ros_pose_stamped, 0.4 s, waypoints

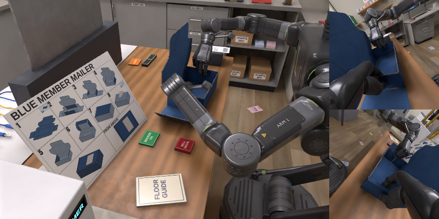R 457 -126 58, 0 -3 -100, 9 100 -3, 3, tips 15 38 123, 23 57 124, 7 57 124, -10 41 57, -22 41 52. L 466 108 44, -17 -26 -95, -21 95 -22, 0, tips 9 -47 122, 16 -57 126, 7 -45 62, -10 -42 55, -22 -41 51. Base. Camera 299 949 637, 25 -77 -59, -95 -31 0
right_pose: {position: {x: 0.4569, y: -0.1265, z: 0.0582}, orientation: {x: 0.047, y: 0.999, z: -0.015, w: 0.002}}
right_gripper: {position: 0.0032}
right_thumb: {thumb_x: 0.0148, thumb_y: 0.0385, thumb_z: 0.1227}
right_index: {index_x: 0.0232, index_y: 0.0567, index_z: 0.1245}
right_middle: {middle_x: 0.0067, middle_y: 0.0568, middle_z: 0.1243}
right_ring: {ring_x: -0.0102, ring_y: 0.0412, ring_z: 0.0571}
right_little: {little_x: -0.0217, little_y: 0.0411, little_z: 0.0517}
left_pose: {position: {x: 0.4659, y: 0.1084, z: 0.0436}, orientation: {x: 0.097, y: -0.983, z: 0.122, w: 0.098}}
left_gripper: {position: 0.0000}
left_thumb: {thumb_x: 0.0088, thumb_y: -0.0471, thumb_z: 0.1222}
left_index: {index_x: 0.0162, index_y: -0.0567, index_z: 0.1258}
left_middle: {middle_x: 0.0065, middle_y: -0.0454, middle_z: 0.0625}
left_ring: {ring_x: -0.0105, ring_y: -0.0418, ring_z: 0.0553}
left_little: {little_x: -0.0218, little_y: -0.0415, little_z: 0.0512}
base: {forward: 0.0000, left: 0.0000, turn_left: 0.000}

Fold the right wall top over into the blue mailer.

right_pose: {position: {x: 0.4561, y: -0.1267, z: 0.0290}, orientation: {x: 0.047, y: 0.999, z: -0.018, w: -0.001}}
right_gripper: {position: 0.0000}
right_thumb: {thumb_x: 0.0181, thumb_y: 0.0637, thumb_z: 0.1114}
right_index: {index_x: 0.0212, index_y: 0.0444, index_z: 0.1187}
right_middle: {middle_x: 0.0054, middle_y: 0.0441, middle_z: 0.1175}
right_ring: {ring_x: -0.0101, ring_y: 0.0421, ring_z: 0.0562}
right_little: {little_x: -0.0215, little_y: 0.0416, little_z: 0.0511}
left_pose: {position: {x: 0.4623, y: 0.1104, z: 0.0301}, orientation: {x: 0.098, y: -0.982, z: 0.114, w: 0.116}}
left_thumb: {thumb_x: 0.0172, thumb_y: -0.0590, thumb_z: 0.1173}
left_index: {index_x: 0.0192, index_y: -0.0378, index_z: 0.1181}
left_middle: {middle_x: 0.0065, middle_y: -0.0454, middle_z: 0.0623}
left_ring: {ring_x: -0.0103, ring_y: -0.0424, ring_z: 0.0560}
left_little: {little_x: -0.0212, little_y: -0.0411, little_z: 0.0516}
